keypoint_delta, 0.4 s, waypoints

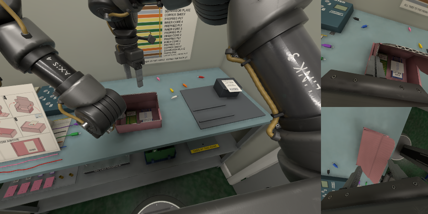R -104 278 408, 2 100 -7, 64 -6 -76, 75. L -205 407 356, -15 65 75, 98 -3 21, 2. Base. Head -10 47. Camera 540, 0 73 68, 100 0 0

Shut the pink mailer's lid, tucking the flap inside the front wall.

R502526491497498510495504508 L500500500496501499504501501 B500500500
